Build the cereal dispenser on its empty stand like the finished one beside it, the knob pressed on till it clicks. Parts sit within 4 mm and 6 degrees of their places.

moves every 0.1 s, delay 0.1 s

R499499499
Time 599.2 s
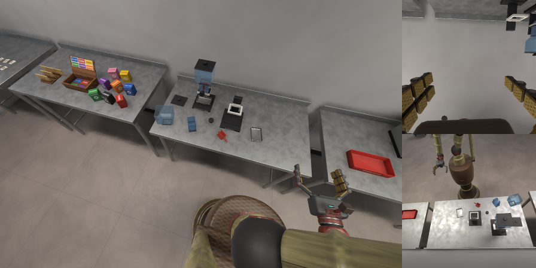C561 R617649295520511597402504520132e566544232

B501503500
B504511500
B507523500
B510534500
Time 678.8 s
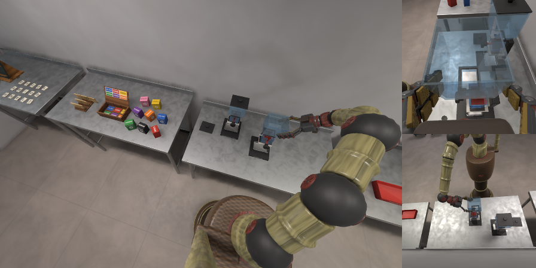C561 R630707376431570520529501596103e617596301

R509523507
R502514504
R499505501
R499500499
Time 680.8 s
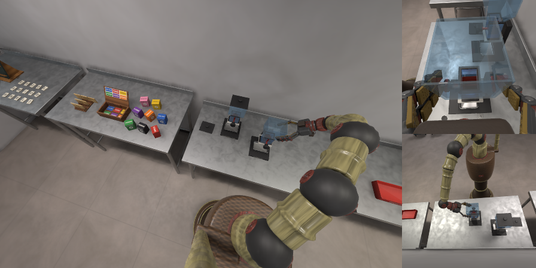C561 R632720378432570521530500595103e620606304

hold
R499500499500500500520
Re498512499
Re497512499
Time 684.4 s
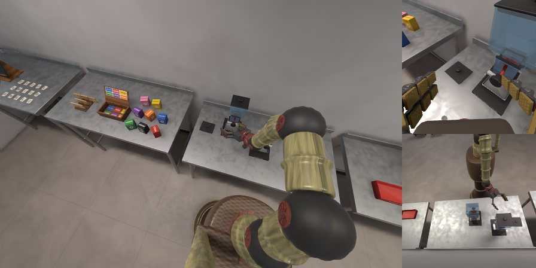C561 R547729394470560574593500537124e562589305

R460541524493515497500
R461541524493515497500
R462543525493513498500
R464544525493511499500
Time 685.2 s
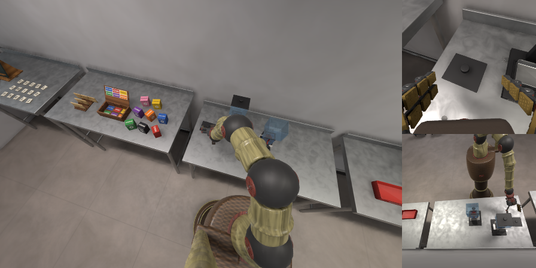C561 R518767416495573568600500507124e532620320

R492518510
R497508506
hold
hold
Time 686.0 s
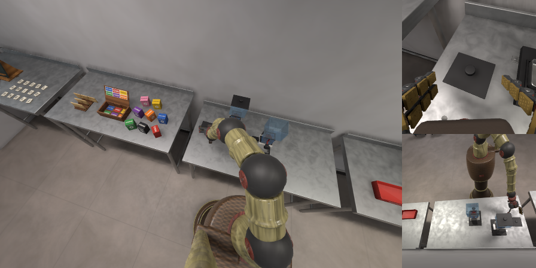C561 R516771419496573568600499507124e530627323

R502503506501500501460
R502506508
R501506511501500501460
R501507511501500501460
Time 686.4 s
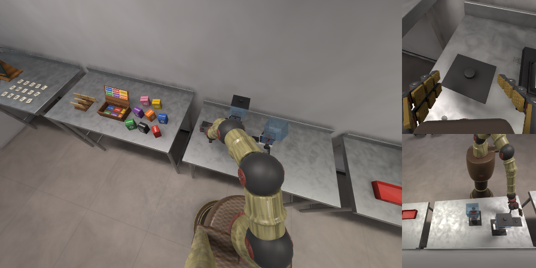C561 R516774423495573568600500507103e531631324

R501507510500500501460
R500508508500500501460
R500507509501500500468
R500509507
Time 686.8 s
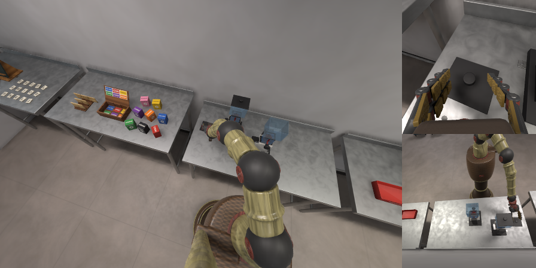C561 R516779427495573569600501507061e531637325

R500506507
R500504505
R500501503
hold
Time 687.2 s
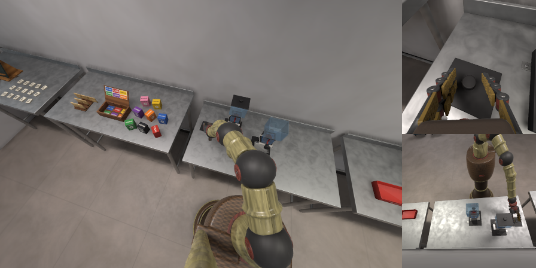C561 R516781430495573569600501507052e531641326

hold
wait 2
R501498499500500500468
hold
hold
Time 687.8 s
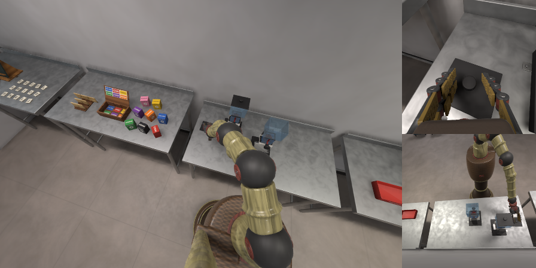C561 R516781430495573569600501507052e531641327

hold
hold
hold
hold
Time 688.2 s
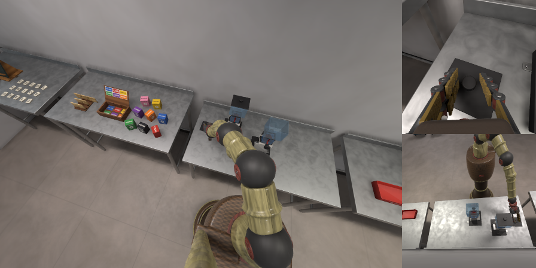C561 R516781430495573569600501507036e531641327

hold
hold
hold
hold
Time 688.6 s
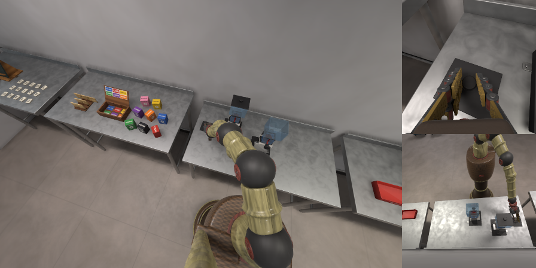C561 R516781430495573569600501507028e531641327

R501497498500500500490
R501495498
R501490499
R501479499e502495491
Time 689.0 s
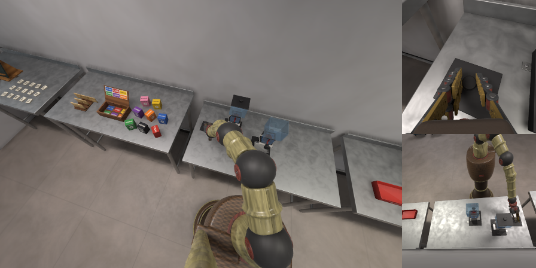C561 R516780430495573569600501507028e531640326

R501467499
R501455497
R503447493501500500500
R505442489
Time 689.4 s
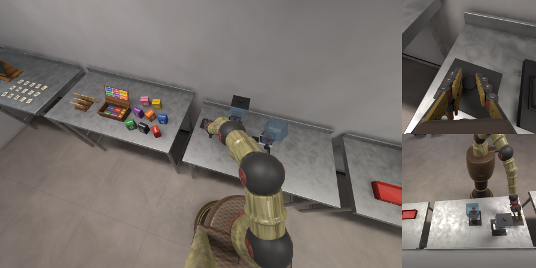C561 R517764428494572569600501507028e533626321

R508440484502500501500
R510440479504500501500
R513442475505500500500
R515444472505500500500
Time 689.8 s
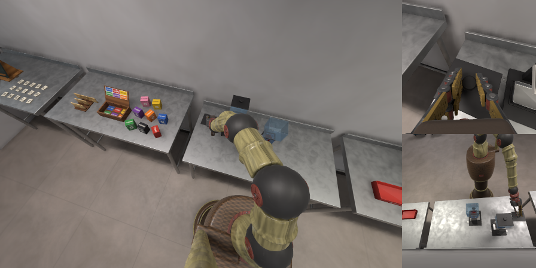C561 R520739421494568573600501508028e536604311

R516446470505500500500
R518447469506500500500
R520448468506500500500
R522450466506500501500
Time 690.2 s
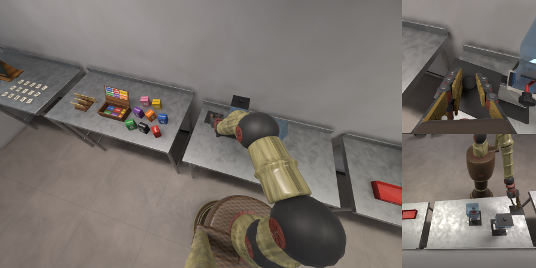C561 R527716408493562578600501508028e541585296

R523452465506500501500e514468460
R525453465505500500500
R528454465504500500500
R530456465503500500500
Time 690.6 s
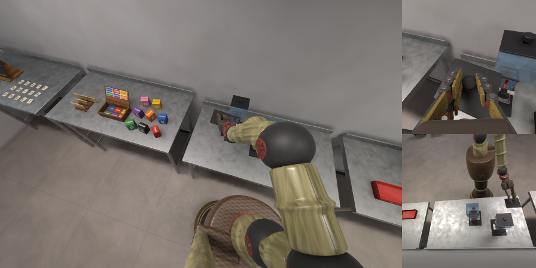C561 R537697394492556583600501509028e547571278

R532458465502500500500
R535459465
R538461465499500500500
R541464467498500500500
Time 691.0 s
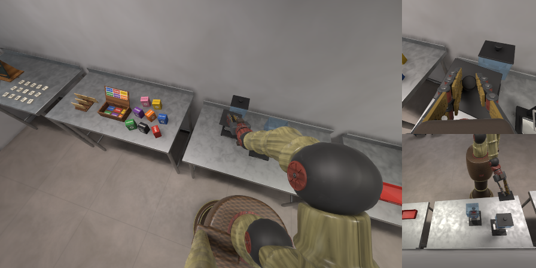C561 R551680379491554584600501509028e552558259

R545467469497500499500
R549471472496500499500
R553476475495500499500
R558482481494500499500
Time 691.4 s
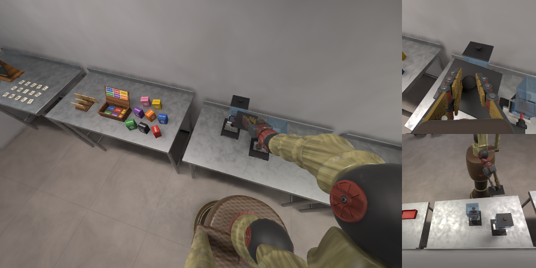C561 R571668368491559580599501511028e556545251

R561489487493501499500
R563497494493501499500
R563505501494500499500
R560513509494500499500
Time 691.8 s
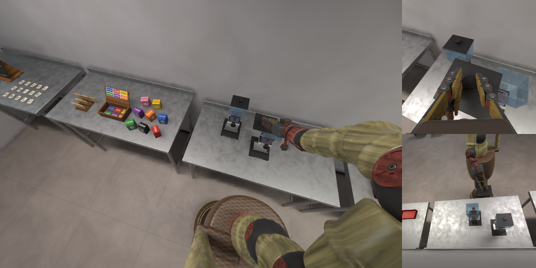C561 R597667365491566574599501511028e566540258

R556521515495501499500
R551526520496501499500
R544530524496501499500
R535531523
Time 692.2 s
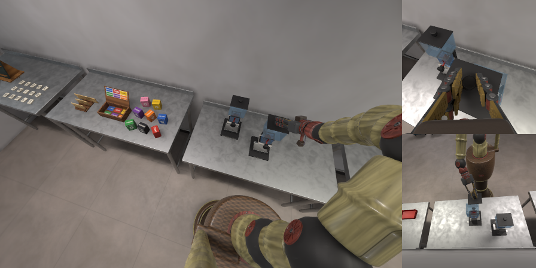C561 R618678373491572569599502511028e582547274

R525529520499500499500
R515523514
R507516507500501499500
R501509502
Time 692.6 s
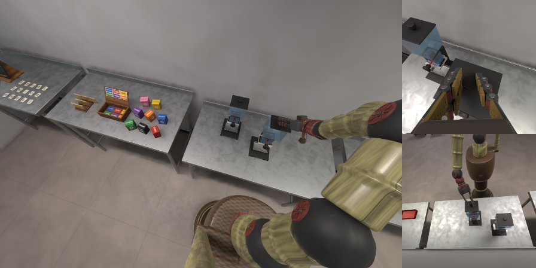C561 R626690380492573568599501511028e590556282

hold
hold
hold
hold
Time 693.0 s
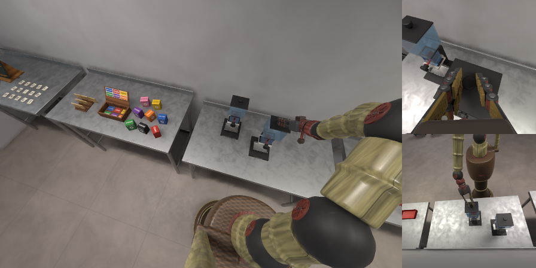C561 R626690380492573568599501511028e591556283

hold
hold
R498498499
hold
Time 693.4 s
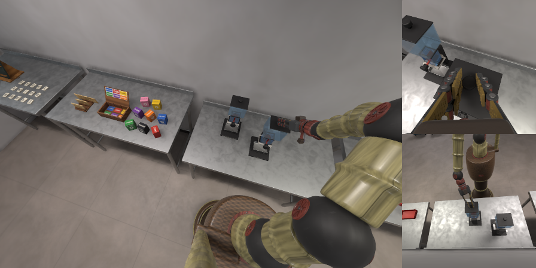C561 R626691380492573568599501511028e590556283

hold
hold
R498498500
R497498500
R496500500
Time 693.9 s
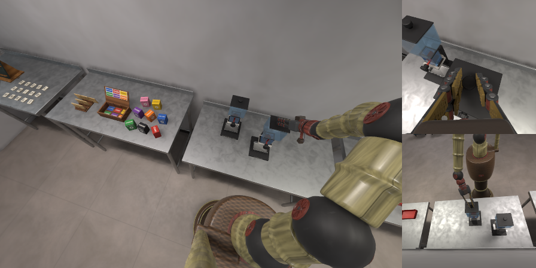C561 R625691381492573568599501511028e590556283

R496502500
R497503499501500500500
R499503499
R499504499
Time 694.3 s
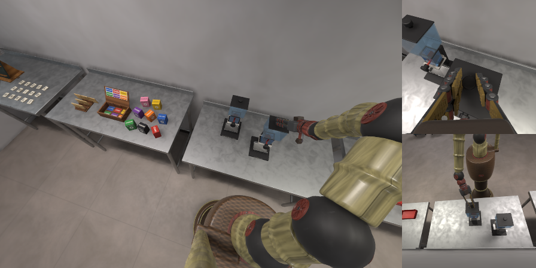C561 R625692381492572569599501511028e590558284

R499505499
R499504499
R499502499
R499501499
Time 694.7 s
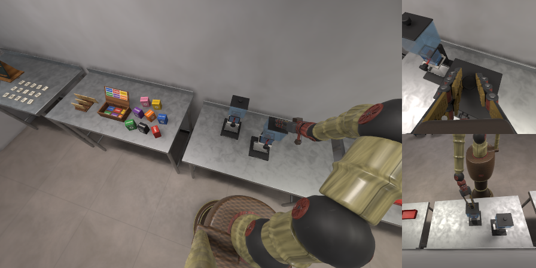C561 R625695381492572569599501511028e591559285

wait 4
R499499499500500500540
R499499499500500500540
R499499499500500500540
R499499499500500500540
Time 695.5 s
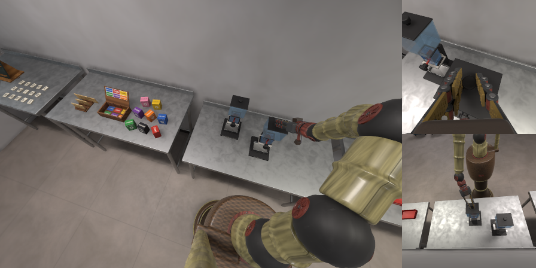C561 R625695381492572569599501511028e591560285

R499499499500500500540
R499498499500500500540
R499498499500500500540
R499497498500500500540
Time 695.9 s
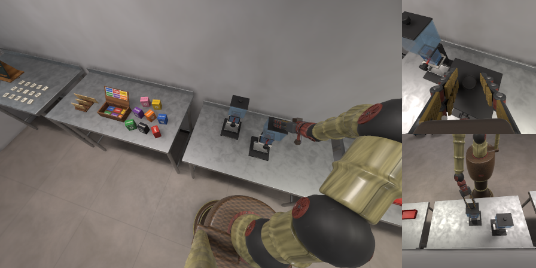C561 R625695381492573568599501511054e591560285

R499494495500500500540
R499490490500500500540
R498484480500500500540
R496479471500500500540
